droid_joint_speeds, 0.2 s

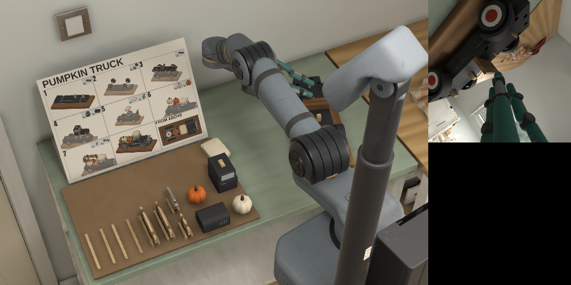R joints -4 11 76 52 -84 101 -79, 587 -273 146, -40 -75 -54, 88 -47 0, 25. Torso joints 830. Base. Camera -516 731 1519, 58 -36 -73, -55 -83 -2

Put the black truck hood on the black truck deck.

[0.00, -0.02, -0.03, -0.03, -0.02, 0.07, -0.07, 0.81, 0.000, 0.000, 0.000, 0.00]
